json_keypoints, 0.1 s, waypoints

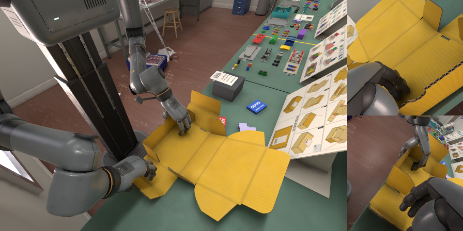R 434 -200 864, 0 0 -100, 2 100 0, 42, tips 16 17 124, 26 76 125, 6 76 125, -15 76 121. L 391 52 820, -3 -1 -100, -100 1 3, 50, tips 17 -12 123, 26 -79 124, 6 -79 124, -15 -75 121. Base. Camera 664 -266 1347, -45 51 -73, 80 60 -6
{"right": {"points": [433.8, -199.7, 984.4, 433.8, -230.9, 864.5, 434.9, -168.7, 864.4], "thumb": [16.5, 16.9, 123.9], "index": [26.1, 75.6, 125.1], "middle": [5.6, 75.7, 124.7], "ring": [-15.2, 75.8, 121.0]}, "left": {"points": [394.7, 53.6, 939.5, 355.9, 52.7, 820.6, 426.1, 51.7, 818.4], "thumb": [16.9, -12.0, 123.4], "index": [26.5, -79.0, 124.5], "middle": [5.6, -78.6, 124.1], "ring": [-15.1, -75.2, 121.2]}, "base": [0.0, 0.0, 0.000]}

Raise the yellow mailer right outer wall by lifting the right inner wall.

{"right": {"points": [435.9, -199.7, 975.9, 435.8, -228.3, 855.9, 436.8, -171.4, 855.9], "thumb": [17.0, 19.7, 123.4], "index": [26.3, 73.5, 124.6], "middle": [5.6, 73.9, 124.2], "ring": [-15.4, 75.0, 121.0]}, "left": {"points": [395.7, 53.8, 929.6, 353.9, 53.8, 812.0, 423.0, 52.8, 807.7], "thumb": [17.0, -14.6, 123.4], "index": [26.5, -80.2, 124.9], "middle": [5.6, -79.1, 124.8], "ring": [-15.5, -75.0, 121.2]}, "base": [0.3, 0.0, 0.000]}
